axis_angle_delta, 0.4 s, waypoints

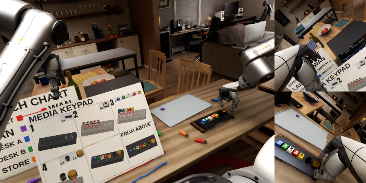R 482 -219 65, 0 0 -100, 100 3 0, 20, tips 14 25 134, 17 76 136, 7 48 79, -11 44 71. L 534 453 333, 0 0 -100, -100 0 0, 104, tips 9 10 133, 25 -112 135, 7 -113 135, -11 -113 131. Base. Camera -8 359 516, 86 -26 -43, -34 -93 -13

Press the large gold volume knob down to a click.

right position: -1.6 0.0 -1.4; rotation: 0.52 0.81 0.26 0.1; gripper: 1.9; thumb: 0.1 -0.1 0.0; index: 0.0 0.0 0.0; middle: 0.0 -0.1 0.1; ring: 0.0 0.0 -0.1
left position: 0.0 0.0 0.0; rotation: 0.68 -0.74 0.03 0.1
